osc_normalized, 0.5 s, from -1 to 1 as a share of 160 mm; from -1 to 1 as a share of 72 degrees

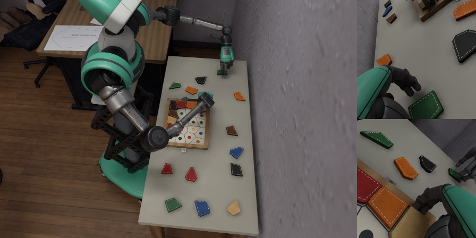R 401 16 30, 0 8 -100, -2 100 8, 59, tips 15 11 124, 24 85 125, 6 85 125, -10 42 58, -22 41 52. L 512 324 31, 0 0 -100, -12 99 0, 62, tips 15 -8 125, 24 -85 125, 6 -85 126, -10 -40 66, -21 -39 60. Base. Camera 372 -967 1196, -6 60 -79, 100 10 0

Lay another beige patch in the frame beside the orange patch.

[0.004, 0.013, 0.001, 0.000, 0.000, 0.000, 0.08, 0.000, -0.013, 0.003, 0.000, 0.000, 0.000, 0.000, 0.008, 0.007, 0.000, 0.000, 0.000, 0.000, 0.000, 0.000, 0.001, 0.000, -0.040, 0.000, 0.000, 0.000, -0.24, 0.000, -0.012, 0.000, 0.000, 0.020, 0.000, 0.000, 0.020, 0.000, 0.000, 0.000, 0.000, 0.000, 0.000, 0.000, 0.000, 0.000, 0.000]
